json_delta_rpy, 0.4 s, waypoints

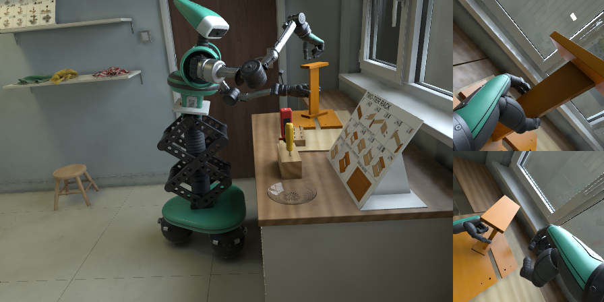R 605 -176 1082, 3 3 -100, 88 47 4, 7, tips 18 31 106, 18 63 108, 6 43 74, -10 40 66, -21 39 60. L 643 -47 907, 51 -86 -6, -86 -51 1, 54, tips 15 -11 124, 24 -80 126, 6 -81 126, -10 -43 56, -22 -42 51. Base. Camera 185 -1836 1291, -2 93 -36, 100 -1 -9

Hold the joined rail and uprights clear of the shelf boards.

{"right": {"position": {"x": -10.3, "y": -34.7, "z": 0.0}, "rotation": {"roll": -0.1, "pitch": 0.4, "yaw": 0.1}, "grip": 0.08, "thumb": {"thumb_x": 0.0, "thumb_y": -0.1, "thumb_z": -0.1}, "index": {"index_x": -0.1, "index_y": -0.1, "index_z": -0.1}, "middle": {"middle_x": 0.0, "middle_y": 0.1, "middle_z": 0.2}, "ring": {"ring_x": -0.1, "ring_y": 0.4, "ring_z": -0.2}, "little": {"little_x": 0.3, "little_y": 0.0, "little_z": 0.1}}, "left": {"position": {"x": -2.5, "y": 0.0, "z": 41.9}, "rotation": {"roll": -0.3, "pitch": -0.4, "yaw": 0.0}, "grip": 0.41, "thumb": {"thumb_x": 1.1, "thumb_y": -29.8, "thumb_z": -6.4}, "index": {"index_x": -1.1, "index_y": 15.0, "index_z": -3.0}, "middle": {"middle_x": -0.1, "middle_y": 16.5, "middle_z": -4.1}, "ring": {"ring_x": -0.3, "ring_y": 0.5, "ring_z": -0.2}, "little": {"little_x": 0.5, "little_y": 0.4, "little_z": 0.3}}, "base": {"forward": -0.1, "left": 0.0, "turn_left": 0.0}}
